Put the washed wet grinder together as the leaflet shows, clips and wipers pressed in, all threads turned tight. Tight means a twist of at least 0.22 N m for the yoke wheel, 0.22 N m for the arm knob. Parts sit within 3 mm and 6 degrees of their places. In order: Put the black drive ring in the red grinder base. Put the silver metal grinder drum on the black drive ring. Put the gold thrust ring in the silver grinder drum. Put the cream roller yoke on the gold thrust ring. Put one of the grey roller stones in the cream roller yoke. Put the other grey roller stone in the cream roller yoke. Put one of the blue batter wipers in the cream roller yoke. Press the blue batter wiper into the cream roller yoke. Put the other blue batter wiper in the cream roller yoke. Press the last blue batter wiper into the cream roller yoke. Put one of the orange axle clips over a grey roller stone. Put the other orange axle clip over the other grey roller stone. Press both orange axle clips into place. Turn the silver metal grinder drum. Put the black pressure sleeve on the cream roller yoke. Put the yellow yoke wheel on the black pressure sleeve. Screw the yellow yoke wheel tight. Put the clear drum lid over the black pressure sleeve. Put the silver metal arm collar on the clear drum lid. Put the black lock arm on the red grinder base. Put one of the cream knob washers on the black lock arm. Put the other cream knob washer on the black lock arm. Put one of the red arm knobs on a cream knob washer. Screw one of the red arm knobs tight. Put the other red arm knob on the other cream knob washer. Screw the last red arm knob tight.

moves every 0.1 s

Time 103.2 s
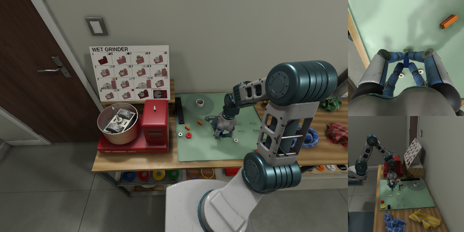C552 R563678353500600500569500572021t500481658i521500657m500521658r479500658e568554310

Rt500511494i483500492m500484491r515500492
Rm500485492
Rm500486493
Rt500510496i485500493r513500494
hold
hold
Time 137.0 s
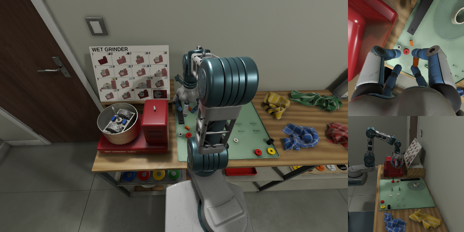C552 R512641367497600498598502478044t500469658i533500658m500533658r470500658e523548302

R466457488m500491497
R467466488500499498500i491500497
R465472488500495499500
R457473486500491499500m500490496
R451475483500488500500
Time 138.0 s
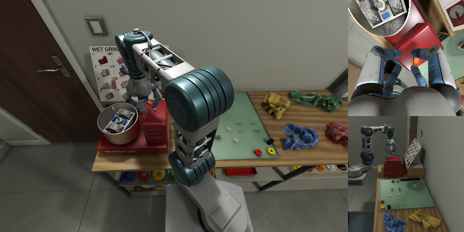C552 R464618350500600500600500509044t500469658i533500658m500532658r470500658e507548293

R443517480500487500500
R443519480500487500500i489500496m500489496
R444519480500488501500i488500496
R445519480500489501500m500488496
R449519481500490501500
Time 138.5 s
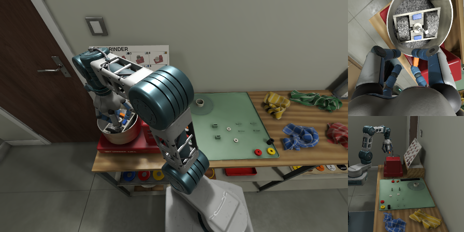C552 R435628340501600500595499531044t500469658i532500658m500532658r470500658e490551296

R455519484500491501500
R466519489500494501500i487500496
R477521493500496501500
R486526496i487500495m500487495
R493531498500499501500
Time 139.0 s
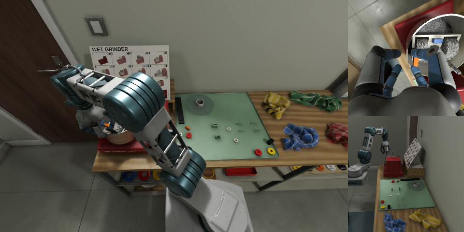C552 R418639334501600500591499540044t500469658i532500658m500532658r470500658e477556297

R497530499i487500495
R499522500
R500513500i486500495
R501506500m500486495
R501502500
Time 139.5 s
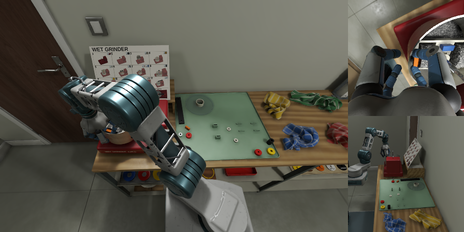C552 R417649334500600500591500541044t500469658i532500658m500532658r470500658e474558299

Ri486500494
R500500500
hold
Rm500485495
Ri485500495
hold
Rm500485494
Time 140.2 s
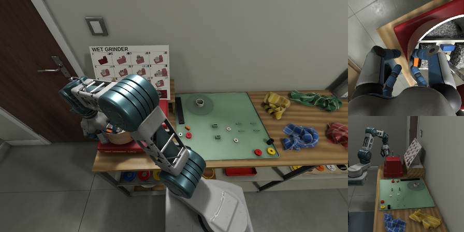C552 R417649334500600500591500541044t500469658i532500658m500532658r470500658e475558299

Ri485500494
Rm500484494
R500502500i484500494
R500504499
R500505499
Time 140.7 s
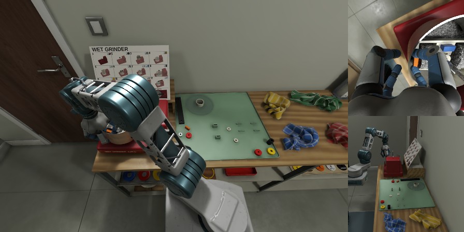C552 R417650334500600500591500541044t500469658i532500658m500532658r470500658e474558299

R500505500
R500505500
R501504501
R501502501m500484494
R501501503i483500494m500483493
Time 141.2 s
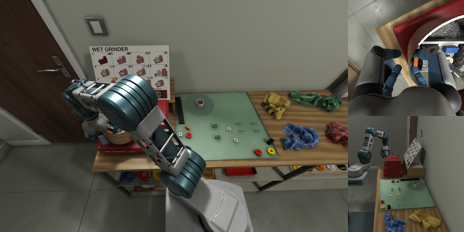C552 R417652334500600500591500541044t500469658i532500658m500532658r470500658e474558299

R502501504
R502501504
R501500502
R501500502
R501501502
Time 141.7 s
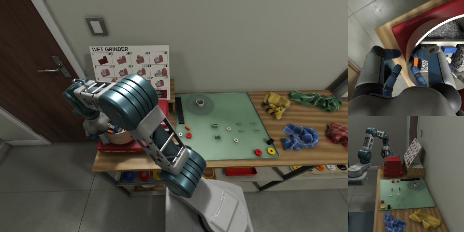C552 R418652335500600500591500541043t500469658i532500658m500532658r470500658e474559300

hold
R500502501i482500494
R500502500m500483493
R500502499i482500493
Rm500482493
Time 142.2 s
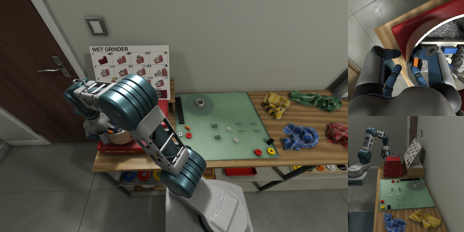C552 R418653335500600500591500541043t500469658i532500658m500532657r470500658e474559300

R500502499
hold
R500501500500500500500
R500501500
Ri481500493
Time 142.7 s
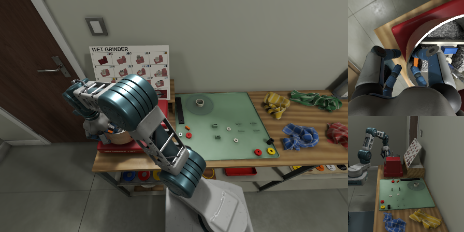C552 R418653335500600500591500541043t500469658i532500658m500532657r470500658e474559300

Rt500494500i488500494m500488494r493500500
Ri489500494m500489495
Ri490500494m500490495r495500500
Ri490500495m500491496
Ri491500496
Rm500492497
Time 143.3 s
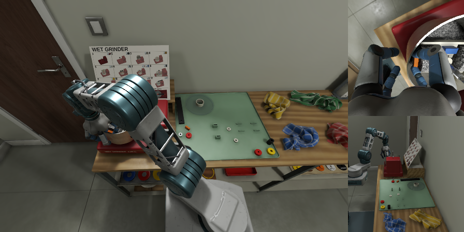C552 R418653335500600500591500541050t500463658i533500656m500532656r463500658e474559300

Ri492500497m500493497
R500500499i493500497m500494497
R500500498t500497500i496500498m500497498r498500500
R500500498i498500499m500498499
R499500497t500496500i501500499m500501499r496500500
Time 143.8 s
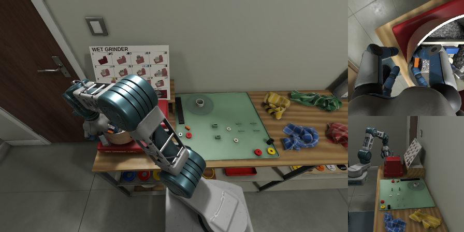C552 R418653334500600500591500541054t500461658i534500656m500534656r462500658e474559300

R499500497i502500500m500503500
R499499497i503500500m500503500
R500498498i503500501m500504501
R500496499i505500502m500504501
R500490500i505500502m500504502
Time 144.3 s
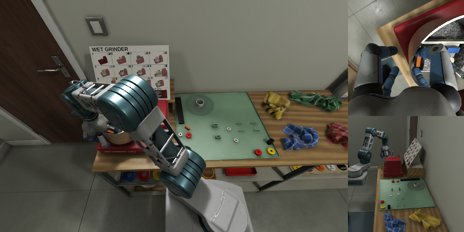C552 R417652333500600500591500541061t500459658i539500657m500539656r459500658e474558299

R500483500m500503501
R500475500
R501471501
R503475502500501500500
R508481503
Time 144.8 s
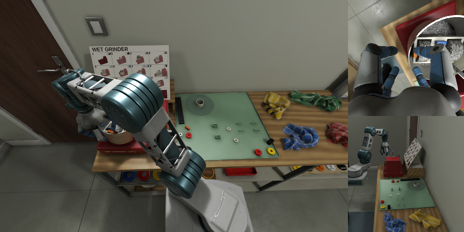C552 R418640334500600500592500540064t500459658i541500658m500541657r459500658e477556297

R514483505500503500500
R522481508500504500500
R531477512500506500500
R540474515500507499500
R549476519499509499500
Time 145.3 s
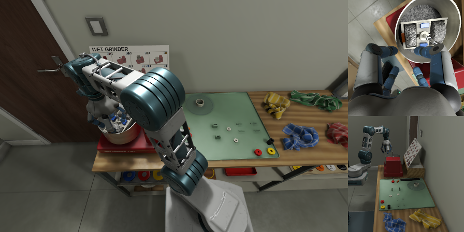C552 R433628339500600501595500531064t500459658i541500658m500541657r459500658e488552295

R554480520499511499500
R559484523500513500500
R561486523500514500500
R562487523500514499500
R561489523499515499500
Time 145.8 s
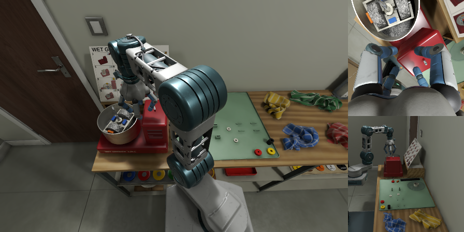C552 R464620351499600500600501508064t500459658i541500658m500541657r459500658e506548293

R560491523499515499500
R559495523500515499500
R555503521500514499500
R550510519500513499500
R545516517500512499500
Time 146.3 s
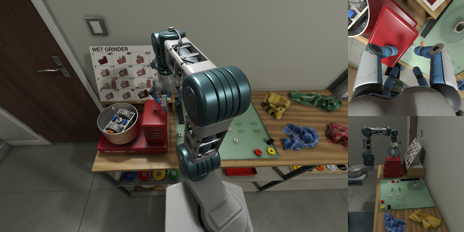C552 R493621361500600500598500482064t500459658i541500658m500541657r459500658e516548293

R539519515500510500500
R530518511500506500500
R521515508501500499500
R515513505501491499500
R512512504501481499500
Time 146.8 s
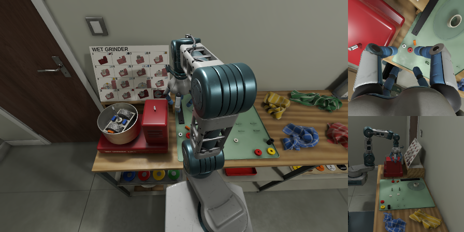C552 R506630366500600500599500484064t500459658i541500658m500541657r459500658e520548297

R512513505501470499500
R512516505501461498500
R512519505501453498500
R513522504501448498500
R513523504501446497500
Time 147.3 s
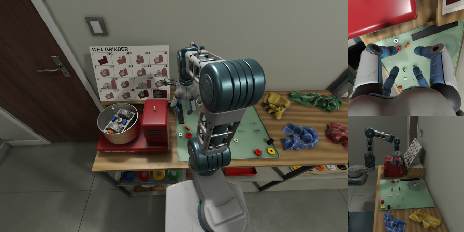C552 R513640369502600503581496559064t500459658i541500658m500541657r459500658e525548301

R511524504500445497500
R509524503500445496500
R507525503500445496500
R506525502499445496500
R505525501499445496500
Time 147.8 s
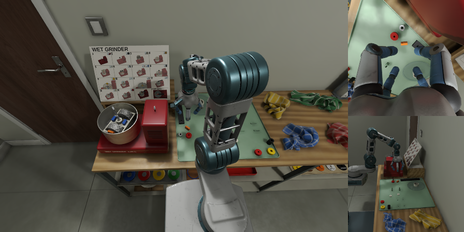C552 R517653370505600505494495600064t500459658i541500658m500541657r459500658e529549307

R504525501499446495500
R504526501498446495500
R504526502498445495500
R505525502498446494500
R504524501498449494500
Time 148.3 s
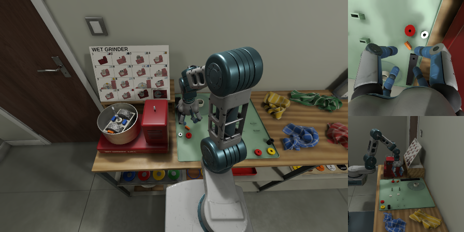C552 R519666371508599508414503551064t500459658i541500658m500541657r459500658e531551316

R503522501498454495500
R503520501498462496500
R503517500499471497500
R502514500499482498500
R502511501500491499500
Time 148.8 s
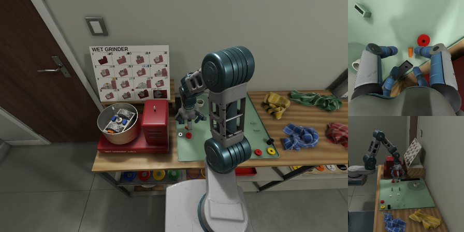C552 R521676372509599510400509499064t500459658i541500658m500541657r459500658e530554323

R501507501500496499500
hold
hold
hold
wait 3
R504503504
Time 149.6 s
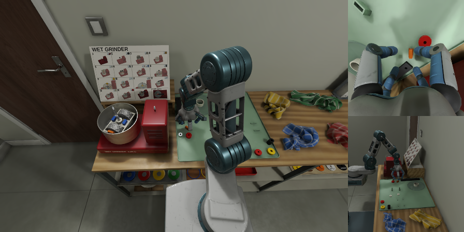C552 R521677372510599510401510497064t500459658i541500658m500541657r459500658e530555324

R508507508500499500500
R509512509
R507515508
R504515504
R502514502
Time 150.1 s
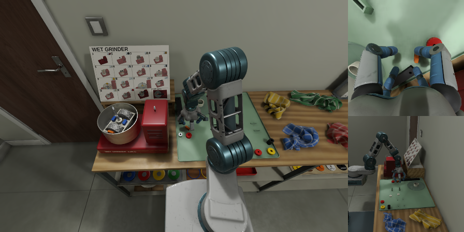C552 R524683375510599510401510496064t500459658i541500658m500541657r459500658e530558331

R501511500
R500509500t500506500i495500500m500494500r506500500
R500505500m500490500
R500503500t500506500i495500500m500495500r506500500
Rt500506500i495500500m500495500r506500500
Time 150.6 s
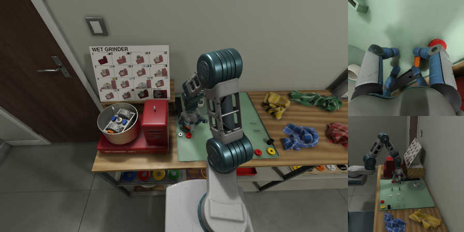C552 R524687375510599510401510496051t500465658i537500658m500534657r464500658e529560334

Ri495500500m500497500
Rt500502499i496500499m500496499r504500499
Rt500505497i490500496m500489496r509500496
Rt500501500i496500499m500497500r501500500
Rt500499501i496500500r498500501
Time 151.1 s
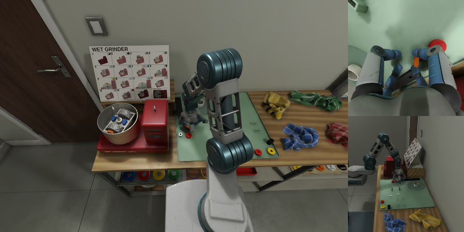C552 R524687375509599510401510496042t500471656i533500657m500533657r473500656e529560334

Ri496500500
Ri495500500m500496500
Ri494500499m500496499
hold
Ri494500498m500495498
R499496500i493500498
R498489500
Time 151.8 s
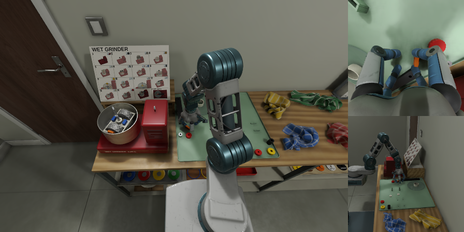C552 R524686375509599510401510496045t500469657i533500659m500533658r469500657e529560333

R496478500i492500497m500494498
R493468501499500501500
R490457501498500502500m500493498
R488448502497501503500i492500497
R486441502497502503500
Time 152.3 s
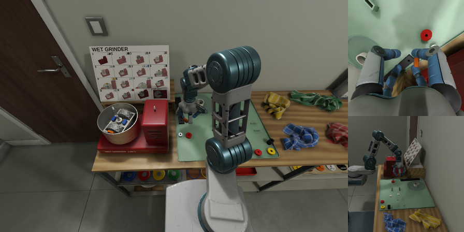C552 R519665376506599508400507497045t500469657i532500658m500533658r469500657e533553321

R485439502496502503500m500492497
R483440502496502503500i492500497m500491497
R481442502496502503500
R477447502496500503500m500491497
R472453503496498502500i491500497m500490497
